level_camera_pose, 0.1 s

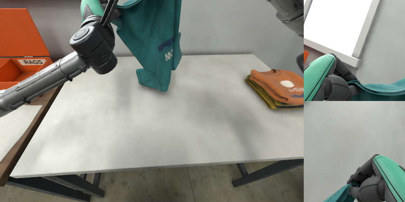R 57 -66 456, 17 39 90, 8 -92 38, 0, tips 16 39 125, 22 53 126, 4 49 126, -13 47 121, -27 49 110. L -101 101 440, 34 26 90, 75 50 -43, 0, tips 13 -40 125, 17 -52 126, 3 -49 126, -13 -47 122, -28 -49 109. Base. Head -4 36. Camera 423, 1 74 67, 100 -1 0
R514484364517539590508408538000t500500500i500500500m500500500r500500500l500500500 L475525360534526590575550457000t500500500i500500500m500500500r500500500l500500500 B500500500 E500500

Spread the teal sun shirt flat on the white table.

R518484363512542590507409542000t501525489i498484494m501494497 L473521360536529589569556454000t504474489i502516494m501508496l500499500
